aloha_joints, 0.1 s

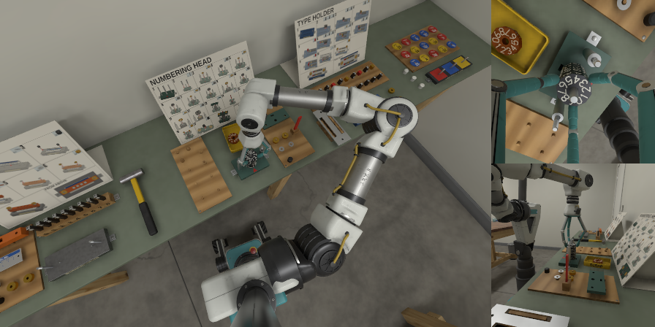R joints 131 50 -112 114 -69 87 51, 445 -161 96, 0 -1 -100, -99 -14 1, 49, tips 0 -29 199, 28 17 199, -28 16 200. Torso joints 251. Camera 142 -27 869, 34 -12 -93, -35 -94 0
[2.291, 0.872, -1.949, 1.982, -1.201, 1.519, 0.886, 0.28, 0.000, -0.029, 0.199, 0.028, 0.017, 0.199, -0.028, 0.016, 0.200, 0.251]

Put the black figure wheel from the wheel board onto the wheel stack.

[2.291, 0.872, -1.950, 1.982, -1.201, 1.519, 0.887, 0.31, 0.000, -0.032, 0.199, 0.030, 0.018, 0.199, -0.030, 0.017, 0.200, 0.251]
